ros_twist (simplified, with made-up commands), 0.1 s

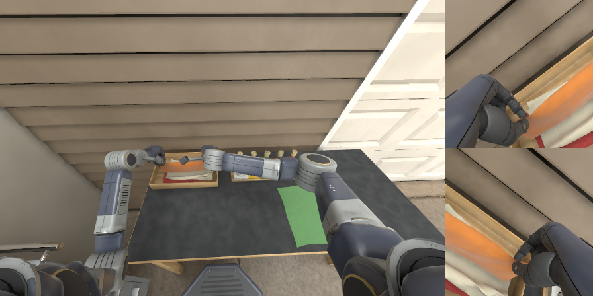R 571 61 108, 15 10 -98, 98 10 16, 0, tips 14 48 123, 16 61 124, 7 45 63, -10 43 56, -22 42 51. L 569 262 116, 14 -10 -98, -98 10 -15, 0, tips 15 -38 123, 17 -52 124, 7 -45 62, -10 -43 56, -22 -42 51. Base. Camera 115 -2 672, 70 -3 -72, -4 -100 0

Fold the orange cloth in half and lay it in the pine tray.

right_twist: {linear: {x: 0.046, y: -0.001, z: 0.087}, angular: {x: 0.01, y: 0.11, z: 0.00}}
right_gripper: {position: 0.000}
right_thumb: {thumb_x: 0.000, thumb_y: 0.000, thumb_z: 0.000}
right_index: {index_x: 0.000, index_y: 0.000, index_z: 0.000}
right_middle: {middle_x: 0.000, middle_y: 0.000, middle_z: 0.000}
right_ring: {ring_x: 0.000, ring_y: 0.000, ring_z: 0.000}
right_little: {little_x: 0.000, little_y: 0.000, little_z: 0.000}
left_twist: {linear: {x: 0.069, y: -0.004, z: 0.079}, angular: {x: 0.01, y: 0.12, z: 0.00}}
left_gripper: {position: 0.000}
left_thumb: {thumb_x: 0.000, thumb_y: 0.000, thumb_z: 0.000}
left_index: {index_x: 0.000, index_y: 0.000, index_z: 0.000}
left_middle: {middle_x: 0.000, middle_y: 0.000, middle_z: 0.000}
left_ring: {ring_x: 0.000, ring_y: 0.000, ring_z: 0.000}
left_little: {little_x: 0.000, little_y: 0.000, little_z: 0.000}
cmd_vel: {linear: {x: 0.000, y: 0.000}, angular: {z: 0.00}}
